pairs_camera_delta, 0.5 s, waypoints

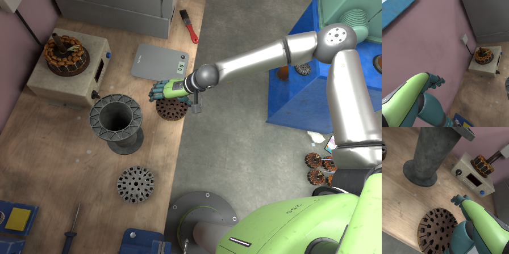R -67 -86 863, -7 36 93, -99 -17 -1, 96, tips 15 -36 106, 21 130 107, 4 131 108, -13 131 105, -31 125 83. L -359 13 317, -13 35 93, 70 70 -17, 96, tips 15 12 123, 21 -106 124, 4 -106 125, -13 -107 122, -28 -104 102. Camera 823, 13 -35 -93

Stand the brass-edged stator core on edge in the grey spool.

R: position x=+0 y=+14 z=+38 rotation rx=+0.3 ry=-0.4 rz=-0.5 thumb thumb_x=+0 thumb_y=+0 thumb_z=+0 index index_x=+0 index_y=+0 index_z=-1 middle middle_x=+0 middle_y=+0 middle_z=-1 ring ring_x=+0 ring_y=+0 ring_z=+0 little little_x=+0 little_y=+0 little_z=+0 | L: position x=+0 y=+0 z=+0
